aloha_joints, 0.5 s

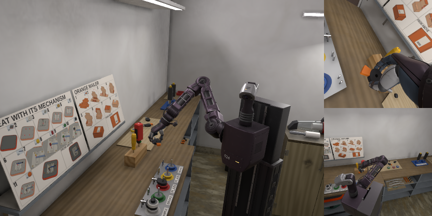R joints 36 139 -62 136 73 -25 54, 268 -434 150, 0 0 -100, 92 -39 0, 32, tips 13 16 104, 21 60 105, 6 62 105, -9 36 47, -18 35 43. Torso joints 557. Base. Camera 1121 630 817, -61 -73 -32, -78 63 4
[0.626, 2.421, -1.074, 2.382, 1.282, -0.444, 0.940, 0.40, 0.013, 0.016, 0.104, 0.021, 0.060, 0.105, 0.006, 0.062, 0.105, -0.009, 0.036, 0.047, -0.018, 0.035, 0.043, 0.557, 0.000, 0.000, 0.000]

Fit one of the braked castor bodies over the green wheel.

[0.560, 2.311, -0.914, 2.417, 1.443, -0.410, 0.618, 0.21, 0.014, 0.038, 0.099, 0.019, 0.049, 0.103, 0.005, 0.050, 0.102, -0.009, 0.036, 0.047, -0.018, 0.035, 0.043, 0.557, 0.000, 0.000, 0.000]
